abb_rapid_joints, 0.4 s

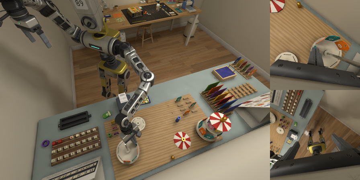R joints 154 1 -130 46 -23 115 -143, 397 -67 566, 0 0 -100, 0 -100 0, 110. L joints 82 59 -90 67 -117 78 82, 536 528 123, 15 40 -90, 93 -36 0, 1. Torso joints 468. Base. Camera 682 619 921, -51 -27 -82, -44 90 -2
T_ROB_R: MoveAbsJ [154.1,1.2,-129.5,46.4,-22.6,115.3,-142.8], vmax, fine, tool0;
T_ROB_R: g_MoveTo 110.0;
T_ROB_L: MoveAbsJ [82.2,58.9,-89.6,67.3,-116.6,78.3,81.9], vmax, fine, tool0;
T_ROB_L: g_MoveTo 0.9;
Set_torso [467.6];
Set_base [0.0,0.0,0.0];

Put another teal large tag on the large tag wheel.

T_ROB_L: MoveAbsJ [80.9,62.9,-87.7,65.3,-111.3,66.6,52.3], vmax, fine, tool0;
T_ROB_L: g_MoveTo 0.3;
